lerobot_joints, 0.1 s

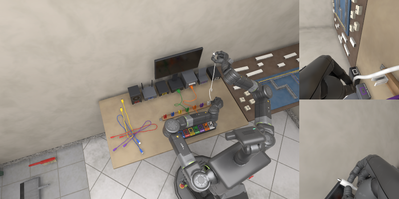R joints 91 46 -53 107 22 -92 135, 620 -280 457, 92 28 -27, 29 -96 1, 0, tips 18 34 106, 19 55 108, 6 44 64, -10 43 57, -22 42 52. L joints 94 -1 -99 100 31 -48 9, 440 -233 138, 76 -15 -64, 19 98 0, 0, tips 15 -41 126, 17 -52 126, 7 -44 65, -10 -41 58, -22 -40 53. Torso joints 250. Base. Camera 36 474 1461, 44 -20 -88, -48 -88 -4
{"right_j1.pos": 91.3, "right_j2.pos": 45.8, "right_j3.pos": -52.9, "right_j4.pos": 106.7, "right_j5.pos": 22.3, "right_j6.pos": -91.8, "right_j7.pos": 135.5, "right_grip.pos": 0, "right_thumb_x.pos": 18.2, "right_thumb_y.pos": 34.4, "right_thumb_z.pos": 106.3, "right_index_x.pos": 18.6, "right_index_y.pos": 55.4, "right_index_z.pos": 108.1, "right_middle_x.pos": 6.4, "right_middle_y.pos": 44.1, "right_middle_z.pos": 64.2, "right_ring_x.pos": -10.0, "right_ring_y.pos": 42.8, "right_ring_z.pos": 57.0, "right_little_x.pos": -22.2, "right_little_y.pos": 41.9, "right_little_z.pos": 51.6, "left_j1.pos": 93.9, "left_j2.pos": -1.5, "left_j3.pos": -98.7, "left_j4.pos": 99.8, "left_j5.pos": 31.4, "left_j6.pos": -48.3, "left_j7.pos": 9.4, "left_grip.pos": 0, "left_thumb_x.pos": 15.2, "left_thumb_y.pos": -40.9, "left_thumb_z.pos": 125.8, "left_index_x.pos": 16.6, "left_index_y.pos": -52.3, "left_index_z.pos": 125.9, "left_middle_x.pos": 6.6, "left_middle_y.pos": -43.6, "left_middle_z.pos": 64.9, "left_ring_x.pos": -9.9, "left_ring_y.pos": -40.8, "left_ring_z.pos": 58.1, "left_little_x.pos": -21.5, "left_little_y.pos": -40.3, "left_little_z.pos": 52.6, "t1.pos": 249.7, "forward.pos": 0.0, "left.pos": 0.0, "turn_left.pos": 0.0}

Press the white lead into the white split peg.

{"right_j1.pos": 88.8, "right_j2.pos": 46.2, "right_j3.pos": -54.5, "right_j4.pos": 107.3, "right_j5.pos": 20.9, "right_j6.pos": -91.9, "right_j7.pos": 137.1, "right_grip.pos": 1, "right_thumb_x.pos": 18.4, "right_thumb_y.pos": 38.1, "right_thumb_z.pos": 104.5, "right_index_x.pos": 19.0, "right_index_y.pos": 51.0, "right_index_z.pos": 105.6, "right_middle_x.pos": 6.4, "right_middle_y.pos": 44.1, "right_middle_z.pos": 64.3, "right_ring_x.pos": -10.2, "right_ring_y.pos": 43.0, "right_ring_z.pos": 56.3, "right_little_x.pos": -22.0, "right_little_y.pos": 41.9, "right_little_z.pos": 51.6, "left_j1.pos": 90.4, "left_j2.pos": -3.2, "left_j3.pos": -95.3, "left_j4.pos": 89.4, "left_j5.pos": 51.2, "left_j6.pos": -44.3, "left_j7.pos": -4.6, "left_grip.pos": 0, "left_thumb_x.pos": 17.2, "left_thumb_y.pos": -63.7, "left_thumb_z.pos": 116.9, "left_index_x.pos": 20.4, "left_index_y.pos": -31.1, "left_index_z.pos": 116.6, "left_middle_x.pos": 6.6, "left_middle_y.pos": -44.6, "left_middle_z.pos": 62.9, "left_ring_x.pos": -9.9, "left_ring_y.pos": -41.5, "left_ring_z.pos": 56.6, "left_little_x.pos": -21.5, "left_little_y.pos": -41.3, "left_little_z.pos": 50.6, "t1.pos": 249.2, "forward.pos": 0.0, "left.pos": 0.0, "turn_left.pos": 0.0}
